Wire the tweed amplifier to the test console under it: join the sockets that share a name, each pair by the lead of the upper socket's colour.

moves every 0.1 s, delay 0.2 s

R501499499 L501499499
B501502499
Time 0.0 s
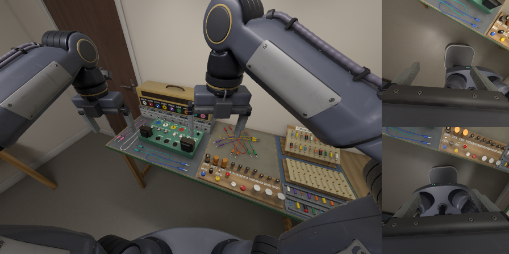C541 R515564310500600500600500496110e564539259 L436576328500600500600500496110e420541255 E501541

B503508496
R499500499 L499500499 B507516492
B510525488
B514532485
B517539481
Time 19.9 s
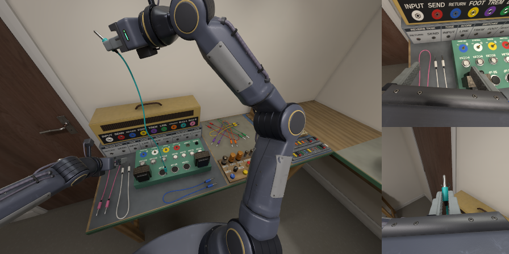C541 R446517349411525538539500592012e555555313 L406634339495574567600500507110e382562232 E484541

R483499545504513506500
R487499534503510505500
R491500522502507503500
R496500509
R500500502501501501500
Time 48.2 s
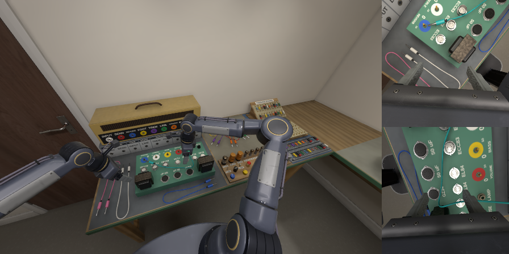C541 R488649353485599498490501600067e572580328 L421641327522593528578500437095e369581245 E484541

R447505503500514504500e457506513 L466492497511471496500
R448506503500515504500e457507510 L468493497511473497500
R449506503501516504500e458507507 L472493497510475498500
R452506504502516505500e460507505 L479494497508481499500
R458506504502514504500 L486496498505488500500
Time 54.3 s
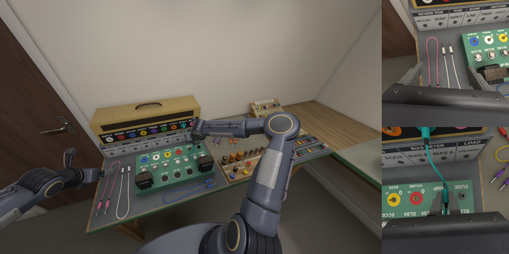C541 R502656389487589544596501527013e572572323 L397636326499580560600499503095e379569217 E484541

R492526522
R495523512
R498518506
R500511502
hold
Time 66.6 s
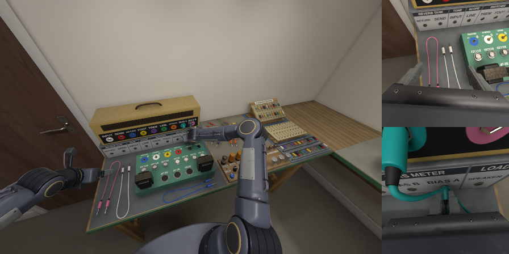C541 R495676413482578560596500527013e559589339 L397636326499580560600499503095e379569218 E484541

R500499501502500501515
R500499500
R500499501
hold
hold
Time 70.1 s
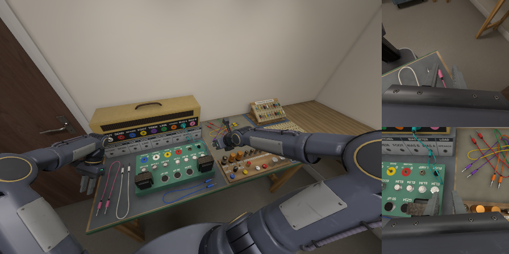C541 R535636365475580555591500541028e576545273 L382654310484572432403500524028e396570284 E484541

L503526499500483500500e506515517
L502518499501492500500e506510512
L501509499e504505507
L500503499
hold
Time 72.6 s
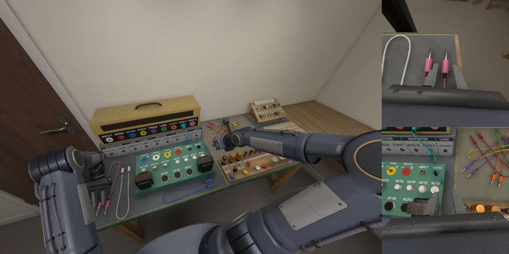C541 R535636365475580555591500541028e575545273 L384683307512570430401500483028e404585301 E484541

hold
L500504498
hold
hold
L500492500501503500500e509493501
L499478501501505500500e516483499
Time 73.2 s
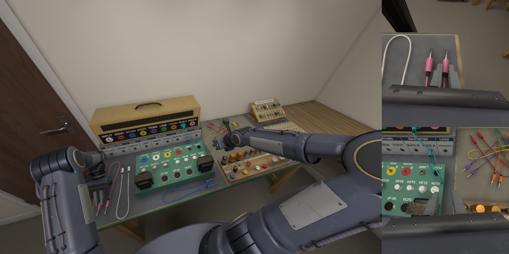C541 R535636365475580555591501541028e575545273 L384683307512570430401500483012e404585302 E484541

L500460504501508500500e516474493
L500450505500511500500e515470488
L498444505499517500500e517468485
L496445504499522500500e518469483
L494445504498528500500e519468480
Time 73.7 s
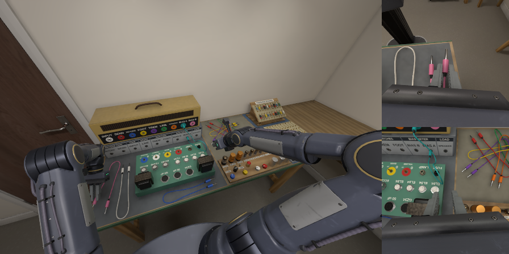C541 R535636364475580555591500541028e575545273 L384668309503571430400500496012e411574298 E484541

L492447504498532501500e518468476
L491449504498534501500
L492450505498534501500
L493449506498535501500
L493449507499534502500
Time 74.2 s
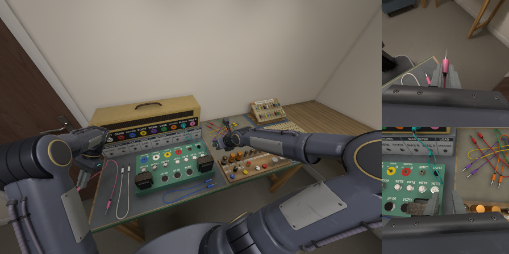C541 R535636364475580555591500541028e575545273 L380639312466569437412500547012e420557285 E484541

L493449507499534502500
L494449507499534502500
L495450508499534502500
L496449509499534503500
L499450509500534504500
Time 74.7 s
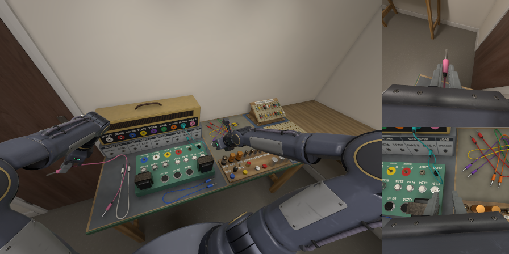C541 R535636365475580555591500541028e575545273 L377611316432567470459500591012e422543261 E484541

L502450509500534504500
L505450509501534505500
L507451510502533506500
L509451510502533506500
L511451510503533507500
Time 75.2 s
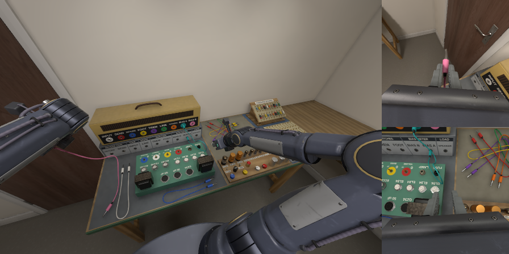C541 R535636365475580555591500541028e575545273 L377584322423561519523499597012e416541233 E484541

L514450510505534507500
L514452509505533506500
L515452508506533504500
L516452508506533504500
L518451508507533504500
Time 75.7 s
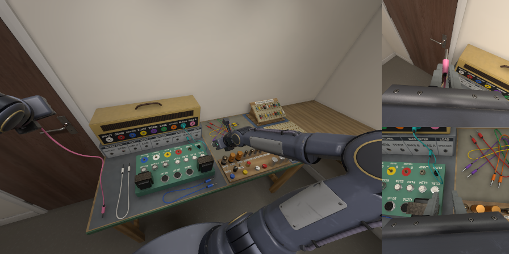C541 R535636365475580555591500541028e575545273 L384557328444550566576500565012e410547213 E484541

L520451510508532503500
L523458515508524502500
L527466522507515502500
L528474526506508502500
L527479527505504501500
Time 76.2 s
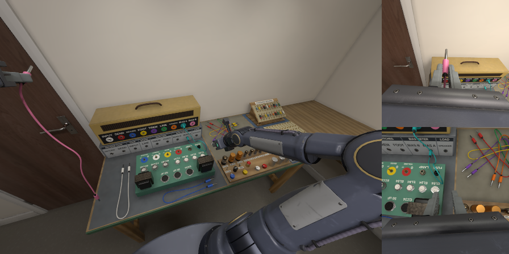C541 R535636365475580555591500541028e576545273 L394532334488537592599499513012e405549212 E484541

L527480526505503500500
L528481527505503500500
L528488528505502500500
L528496529504502500500
L527505529
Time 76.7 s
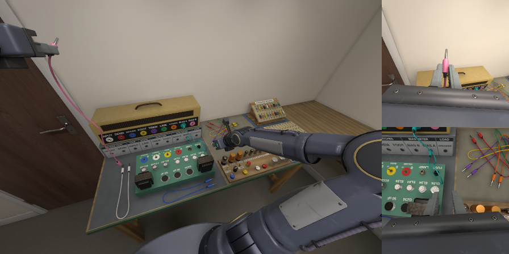C541 R535636365475580555591500541028e575545273 L409519349497528596600499503012e412543225 E484541

L525513527
L525517526501500500500
L525519525
L526521523500500500500
L526523518498500500500
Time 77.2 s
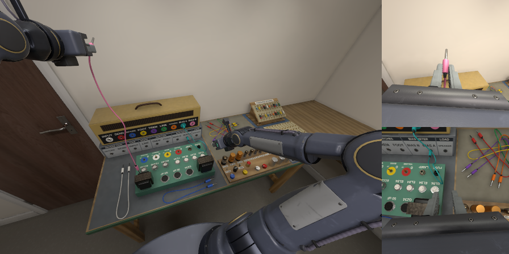C541 R535636365475580555591500541028e575545273 L424523365499524597600499501012e420540236 E484541

L526528507495499500500
L527532496493498500500
L529535490491497500500
L530536488491497500500e512498498
L530538488491497499500e514498498
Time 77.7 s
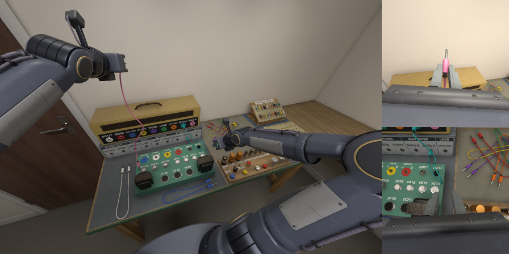C541 R535636365475580555591500541028e575545273 L439538372497530595600499503012e426538241 E484541

L532540487491497499500
L532541487491497499500
L533542487491498499500
L533542488491498499500
L533544488491497499500
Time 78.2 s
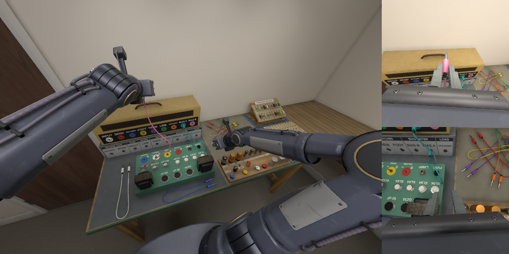C541 R535636365475580555591500541028e575545273 L456560366492546588600500509012e433537240 E484541

L531547489491496498500
L528548491491496498500
L525549494490496498500
L521550496489496498500
L519553497489495497500
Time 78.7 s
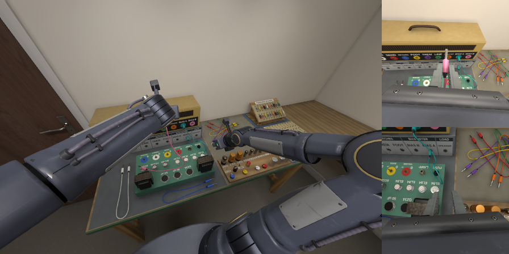C541 R535636365475580555591500541028e575545273 L473585360488561579599499516012e446537245 E484541

L517554499489495497500
L515553502490495497500
L511552508491496497500
L504548517493498498500
L498544526496499499500
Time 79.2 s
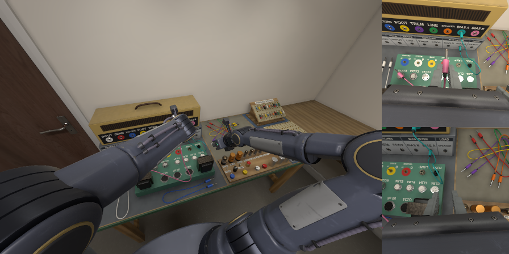C541 R535636365475580555591500541028e575545273 L484615360484576563597500525012e461541257 E484541

L496543530497500499500
L495543530498501499500
L495544530498501498500
L494543531498500499500
L494541534498500499500
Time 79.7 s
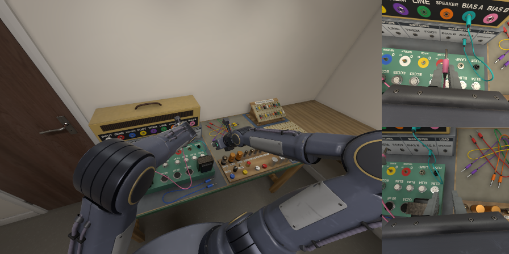C541 R535636364475580555591500541028e575545273 L484641374484582555596500527012e469553278 E484541

L493538535498500499500
L493532529
L493527522
L495521514
L497516508
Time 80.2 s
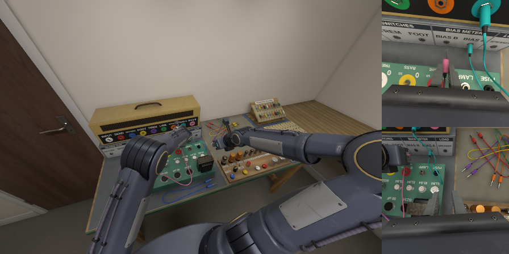C541 R535636364475580555591500541028e575545272 L482663392485584552596500528012e470571298 E484541

L499508502
L499502500
hold
hold
hold
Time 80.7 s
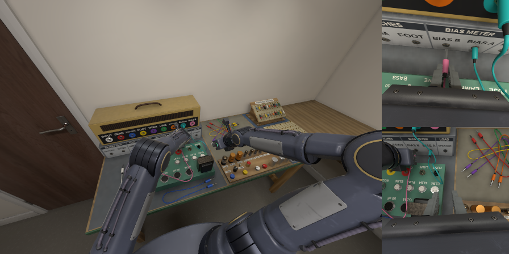C541 R534636364475580555591500541028e575545273 L480671396485584552596500527012e470578303 E484541

hold
hold
L499498498
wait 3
L499500501
L498501502499500500500
L497502503
L497502505
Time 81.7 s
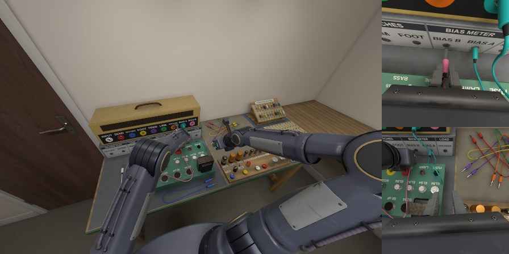C541 R534636364475580555591501541028e575545273 L480671397485584552596500527012e470578303 E484541

L497501507
L497501507501500500500
L497503505506500501500
L498504503511500503500
L498505503513500504500
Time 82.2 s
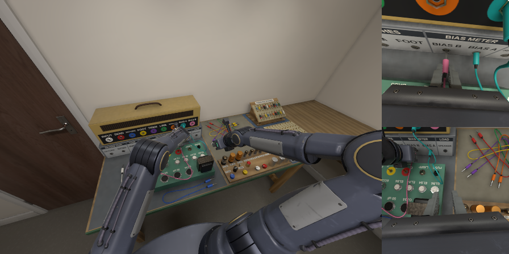C541 R535636364475580555591501541028e575545273 L479672400485584551596500528012e469582305 E484541

L498505504512501504500
L498504506509501502500
L497502507505500501500
L497500507
L497500507
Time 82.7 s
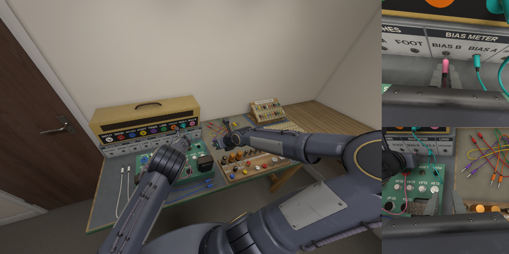C541 R535636365475580555591501541028e575545273 L478674402481572567596500527013e482585301 E484541

L498500505
hold
hold
L497499507
L496499511
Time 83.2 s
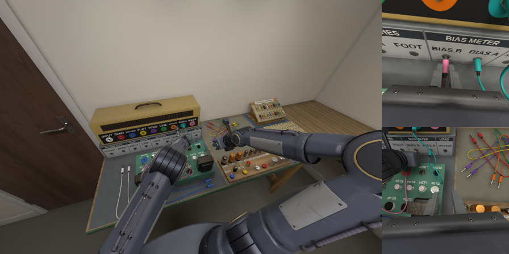C541 R535636365475580555591500541028e575545273 L478675404481571568596500528012e482586302 E484541

L495499514
L495499515
L496499511
hold
L496499511503501500500
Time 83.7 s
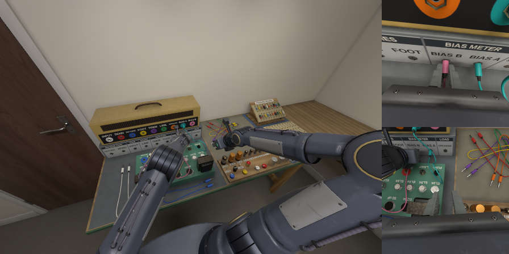C541 R534636365475580555591500541028e575545274 L477675408481572566596500528013e479588305 E484541

hold
hold
L498499506
L499499502503500500515
L499499501
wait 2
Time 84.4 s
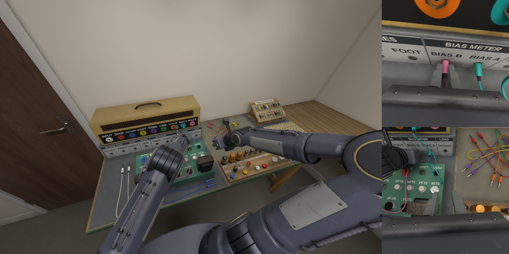C541 R535636365475580555591501541028e575545273 L477675407481571567596500528012e480588304 E484541

hold
L500498498
R497499498 L501497496
R488501496500495500500 L502491491
R476503494500490500500 L502483484
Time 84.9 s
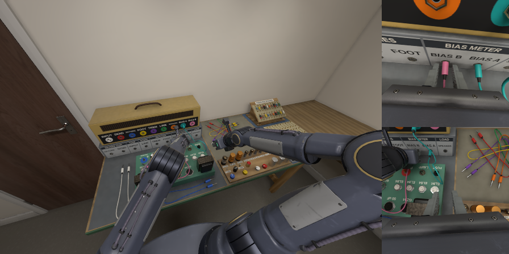C541 R534636364475580555591501541028e575545273 L477675407481571568596500527027e481588303 E484541

R462505493500485500500 L496478474500501500500
R452507491500481499503 L486478468499502500500
R447508490500479499500 L474481465498502499500
R446508490499479500500 L464486465498503499500
R445509490499480500500 L460489466498503500500
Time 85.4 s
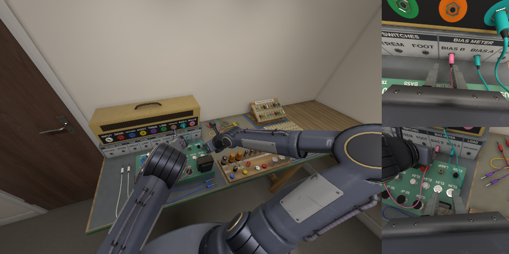C541 R516639362463580546578500563028e580550282 L474665395483571568597499525027e482576295 E484541

R447509491500482500500 L461489467498503500500
R447508490500482500500 L461489466498503500500
R447508489500482499500 L459489465498503500500
R449508490500483499500e480524542 L461489466498503499500
R448508490500483500500e477527542 L461489466498503499500
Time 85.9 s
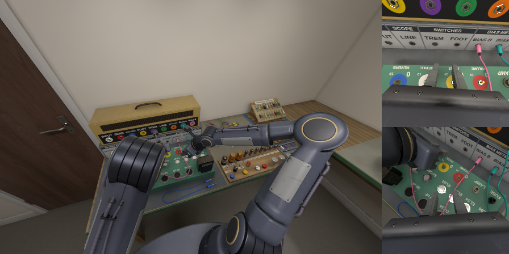C541 R487644358449581529550501587031e579560305 L452659377487573567598500519027e471560286 E484541

R447508490500483500500e472527540 L461489466498503500500
R447508490500484500500e466525535 L460489466498503500500
R450508491500488500500e462521528 L461489467498503500500
R451508491501492500500e460517522 L462489467498503500500
R458507492 L467491470498503500500
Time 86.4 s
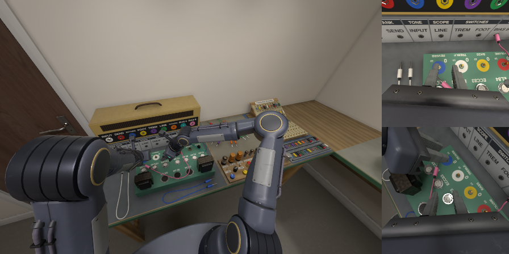C541 R458650353444582512521501598031e565574327 L431653359492576565599499513027e451548276 E484541

R467507494 L471493474498502500500
R474506496500500500500 L474493477499502499500
R484506498 L477493479499502500500
R494507499 L479493481499502500500
R498507499 L481494482499502500500
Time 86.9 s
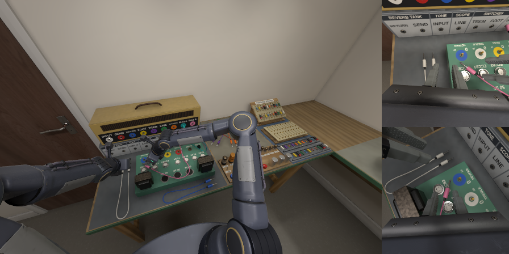C541 R439654351444582509516500599031e546579335 L414649345496578563600499508027e422543260 E484541

R498506499 L479493481499501500500e475506471
L478493479499501500500e484504472
R501500499 L478493479499502500500e489503474
L480494482499503500500e493502479
L484495485499502500500e496502484
